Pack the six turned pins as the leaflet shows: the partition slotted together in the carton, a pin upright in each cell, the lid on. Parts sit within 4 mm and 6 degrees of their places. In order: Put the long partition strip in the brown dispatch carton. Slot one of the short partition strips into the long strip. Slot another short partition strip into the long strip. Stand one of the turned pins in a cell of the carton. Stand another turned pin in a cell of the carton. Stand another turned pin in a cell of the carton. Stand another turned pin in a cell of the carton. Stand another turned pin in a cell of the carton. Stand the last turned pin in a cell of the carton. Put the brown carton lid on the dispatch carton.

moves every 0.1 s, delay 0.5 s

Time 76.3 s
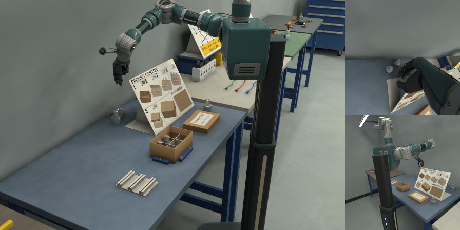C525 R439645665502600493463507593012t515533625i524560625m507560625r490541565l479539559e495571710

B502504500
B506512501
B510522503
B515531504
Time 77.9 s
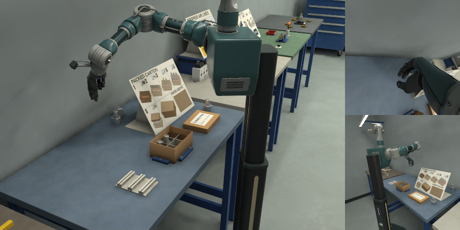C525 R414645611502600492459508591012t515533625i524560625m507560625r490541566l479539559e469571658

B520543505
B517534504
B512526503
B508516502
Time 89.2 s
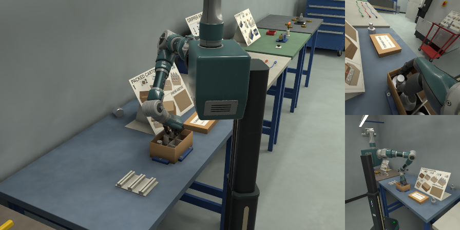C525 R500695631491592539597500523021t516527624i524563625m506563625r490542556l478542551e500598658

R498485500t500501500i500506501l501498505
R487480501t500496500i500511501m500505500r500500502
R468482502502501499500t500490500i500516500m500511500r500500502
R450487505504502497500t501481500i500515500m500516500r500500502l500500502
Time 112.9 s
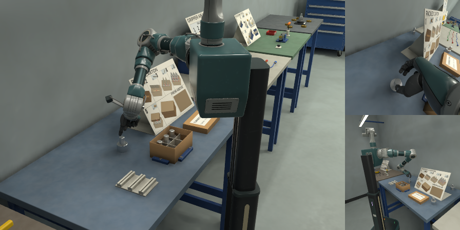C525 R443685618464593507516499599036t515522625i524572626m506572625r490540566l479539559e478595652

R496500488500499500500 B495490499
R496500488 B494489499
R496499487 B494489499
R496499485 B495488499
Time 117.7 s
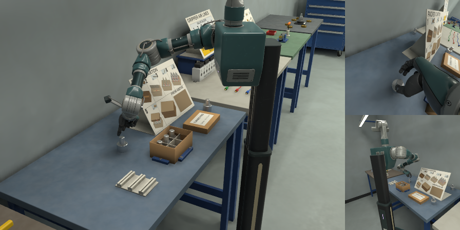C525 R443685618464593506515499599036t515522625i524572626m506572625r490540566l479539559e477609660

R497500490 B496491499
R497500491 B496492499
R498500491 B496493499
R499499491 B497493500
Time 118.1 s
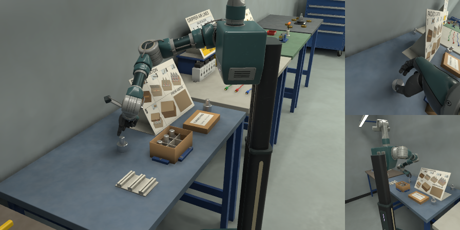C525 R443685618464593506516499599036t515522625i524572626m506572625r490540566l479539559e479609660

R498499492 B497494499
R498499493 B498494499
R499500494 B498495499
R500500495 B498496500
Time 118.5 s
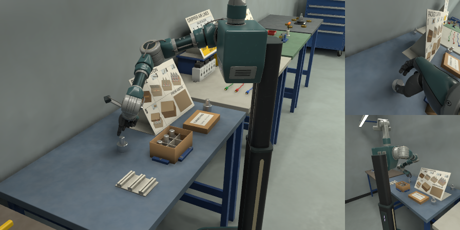C525 R443685618464593506515499599036t515522625i524572626m506572625r490540566l479539559e481609660

R500500496 B498497500
R500499496 B499497500
R500499497
R500499498 B499498500
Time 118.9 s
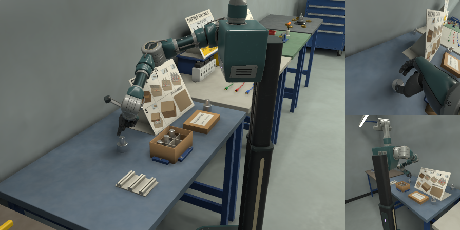C525 R443685618464593506516499599036t515522625i524572626m506572625r490540566l479539559e482609660

hold
hold
hold
R501500499
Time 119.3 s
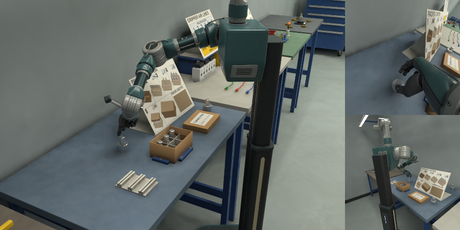C525 R443685618464593506516499599036t515522625i524572626m506572625r490540566l479539559e483610659

hold
R501500499
hold
hold
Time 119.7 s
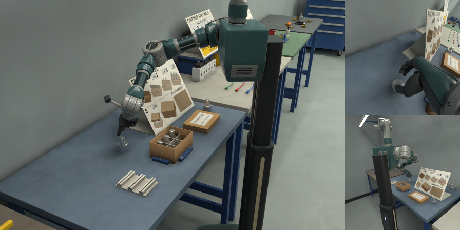C525 R443685618464593506516499599036t515522625i524572626m506572625r490540566l479539559e483610660

R502507500t500502500i500499500
R504515500t500506499i500496499m500498499r500500499
R504520501t500502500i500498500m500498500
R504520501499500501500t500506499i500497500m500497500
R503516500t500501500m500499500
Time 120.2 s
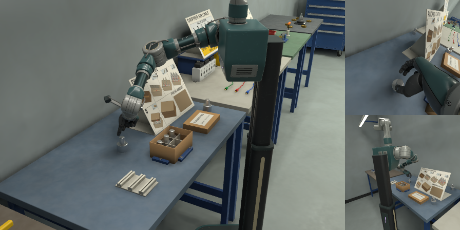C525 R443685618464593506516499599036t515522625i524572626m506572625r490540566l479539559e483610659

R502512500t500504500i500494500m500495500e504511498
R501506499t500503500i500494500e503509497
Rt500504500i500494500m500496500e502506499
R501499499500500500500t500504500i500496500m500495500
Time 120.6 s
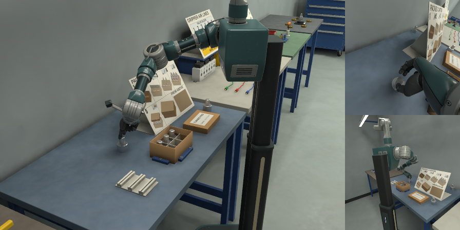C525 R444692618464593506516500599029t515525624i524569626m506570625r490540566l479539559e484613658

Rt499498500i500499499m500495500
Rt500510497i499493498m500496498
R502493499t502522493i498488496m499492496r500500497l500500497
R504482498t502521493
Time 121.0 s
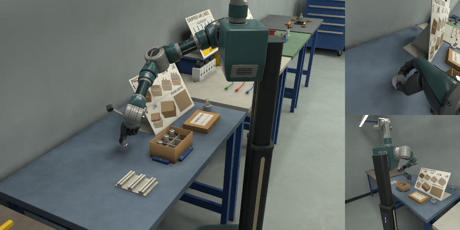C525 R444695618463593506516500599021t516529624i524564626m506565625r490540566l479539559e485617658

R512469496500498500500r500500497
R525460492500495500500t503521492i498489496m500491496r500500497l501501498
R538457488500493500500l501501498e491472505
R546461485501493500500m500490496r500500497l501501498e491463493
R550467485501494500500m500491496r500500497l500500498e493464486
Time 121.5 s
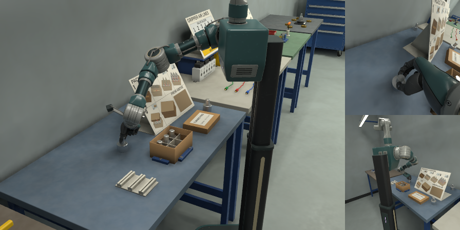C525 R444694618464593505516500599016t515531624i524562625m506563625r490540564l479539558e485615659

R554474483501493500500t503519493l500500498e498486487
R555478483501493499500e502503487
R556482483501493499500t504518494i498490497r500501498l500501498e503501480
R556485483500493500500t504517494m500492497e503491472
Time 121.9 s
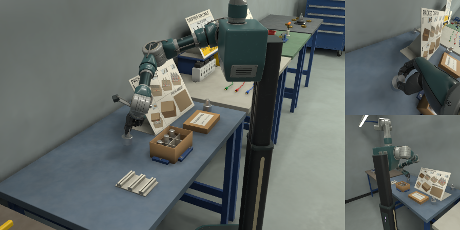C525 R455679614463593502508501600015t514532624i524561625m506563625r490540561l479540555e481604661

R557491482500493500500e505491466
R550500484501495500500r499501499e508500466
R536510489501497500500e509508473
R521514494t502516495m500493497r499502499e506512487
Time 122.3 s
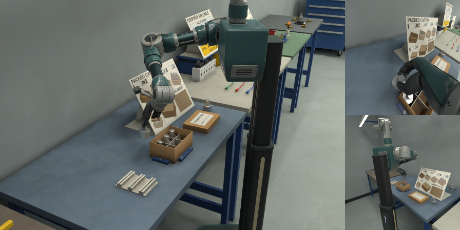C525 R476669607463593500498500600016t514532624i524561625m506563625r490540558l479540553e481601655

R509511498i498491497e504511495
R503506500
hold
R501499500
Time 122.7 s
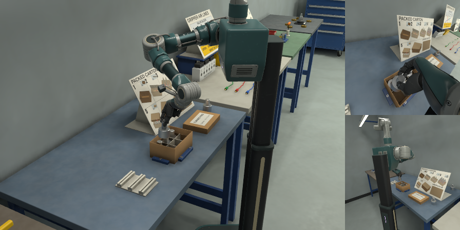C525 R496668600463593497490499599016t515532624i525562626m506563625r490541556l478541551e484601643

hold
Rt503515495
hold
hold
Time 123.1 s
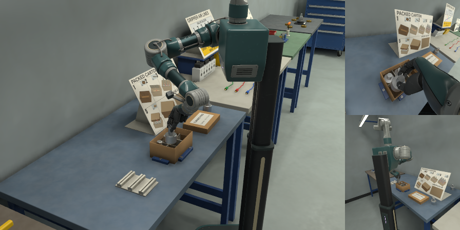C525 R500673599463593497489499599016t515531624i524561626m506563625r490542556l478541551e485604641

hold
R502498500
R502499501t503516495
hold
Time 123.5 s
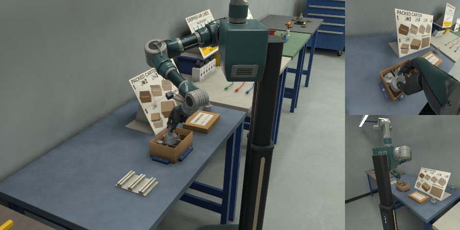C525 R500673599463593496489500599016t515531624i524561626m506563625r490542556l478541551e485604641

hold
hold
R502507500501500498500e502509502
R502516499503500496500e504517502
R502522500e506522502
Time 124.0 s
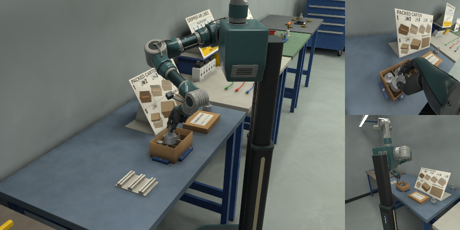C525 R500673599463593496489500599016t515531624i524561626m506563625r490542556l478541551e485604641

R502522500e506522503
R502524500e507523504
R502525500e508524505
R502525501500499500500e509524505
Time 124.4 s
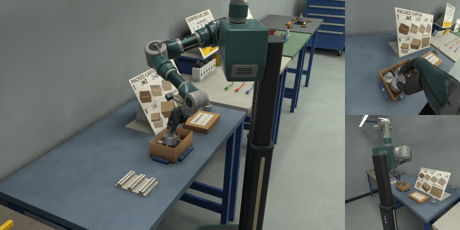C525 R500676599466594498489498599016t515531624i524561626m506563625r490542556l478541551e485608642

R502524501t502512497i498493498m500495498e508522506
R501515500t501504499i499498499m500498499e505514504
R501505500t500499500i500501500m500501500
Ri500501500
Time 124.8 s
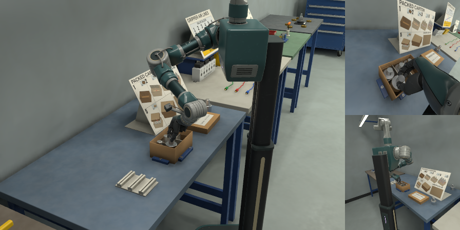C525 R500687599467594499489497599016t515531624i524561626m506563625r490542556l478541551e489617643

Rt500498500i500502500m500502500
R501501500t500498500i500502500m500503500
Rt500495500i500506500m500505500r500499501l500499501
Rt500496500r500497503l500499504
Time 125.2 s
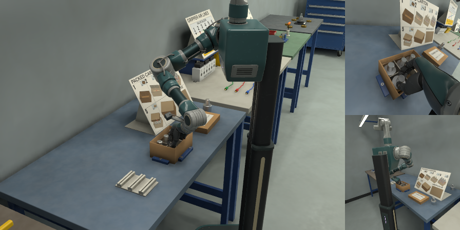C525 R500693599467594499489497599018t516530624i524563626m506564625r490542556l478541551e491624644

Rm500502500r500498506l500499503
R501493500t499498500i499500499l501499506
R500483500e493484498
R491474504t499495500i500503500m501503500r500500502l501499504e487474503
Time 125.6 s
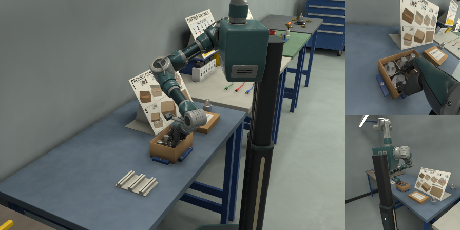C525 R500694599467594499489497599024t516528624i524566626m506567625r490542556l478541551e491624644

R477470512501500499500t500496500r500500502e483469514
R464470521503500497500r500500502
R458471525504499495500i500501500r500500502
R457474527506498493500r500500502
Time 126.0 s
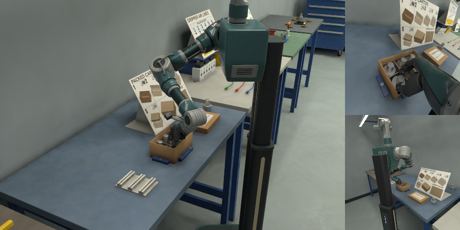C525 R500691599467594499489497599029t515525624i524569625m506569625r490540562l479540557e490621644

R457475527507497492500e487456525
R457476528508497491500e490446514
R457476528509497490500e493446513
R458477530510497489500e496463514
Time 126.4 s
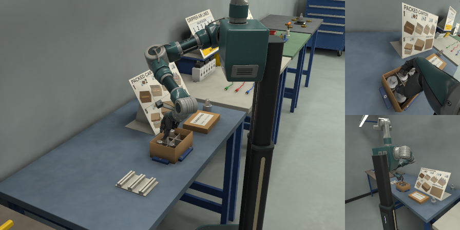C525 R487679607471596501488495599036t515521624i524572626m507572625r490540564l479539559e483609653

R459478532511497488500e499475515
R460478534511498489500e500479515
R462481536511498489500e500487513
R464481538511498489500
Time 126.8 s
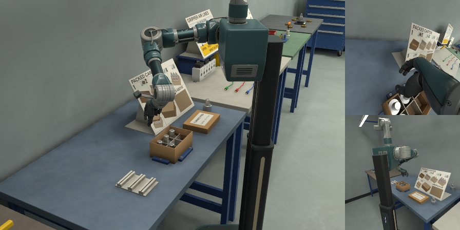C525 R470670619483598511482486597036t515521624i524572625m507572625r490540566l479539559e479589661

R466483540510498489500
R470485543509498490500
R473486546507498491500
R478488549506499492500
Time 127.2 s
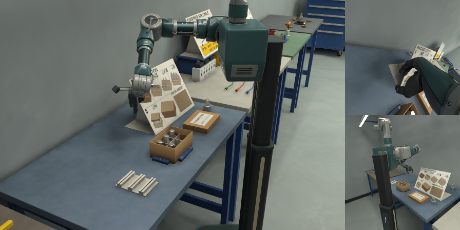C525 R455661634499597525476475594036t515521624i524572625m507572625r490540566l479539559e479580667

R483491551504500493500
R488494553503500494500
R492497555500501494500
R498501556498501496500e510500540
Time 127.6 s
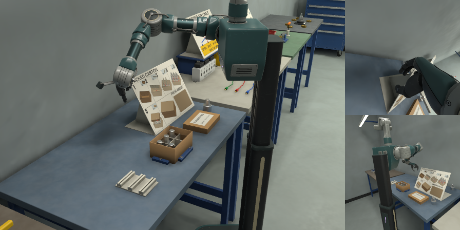C525 R442655653513592537469469590036t515521624i524572625m507572625r490540566l479539559e480576674

R502504556497501499500e514500544
R507507555495501501500e518500547
R511509555493502503500
R513511554491502504500e528506554
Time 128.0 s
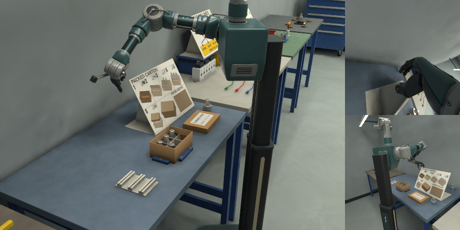C525 R437653675522589540466469589036t515521624i524572625m507572625r490540566l479539559e483573686

R515513554490502505500e534512556
R516515553489502506500e539517555
R517516552489502506500e544521552
R518517552489502506500
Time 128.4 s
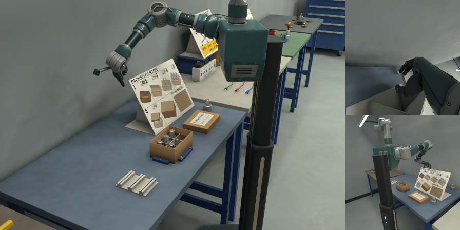C525 R439655698523592533468475591036t515521624i524572625m507572625r490540566l479539559e491573705

R518519552488502506500
R518519551488503506500
R518520550489503506500e543515528
R518521550490502505500e539515522
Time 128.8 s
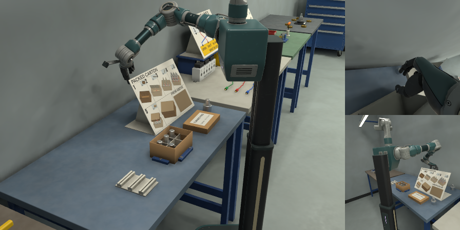C525 R445662719516597518472487595036t515521624i524572625m507572625r490540566l479539559e507579727

R519522551491502505500
R517522550493501504500
R517522548495501503500
R514521543497501502500
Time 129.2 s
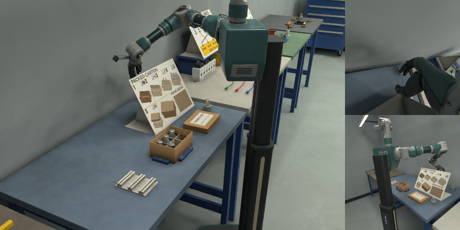C525 R452670740509600501476501597036t515521624i524572625m507572625r490540566l479539559e525584740

R511519536498501502500
R507515523
R505510510
R502505501
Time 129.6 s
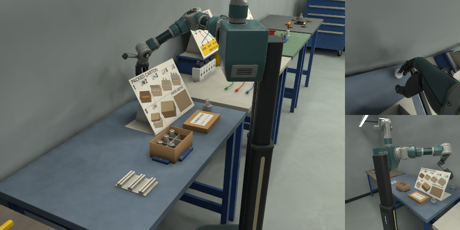C525 R459679760504599490477510597036t515521624i524572625m507572625r490540566l479539559e537588745

R501502498
hold
hold
hold
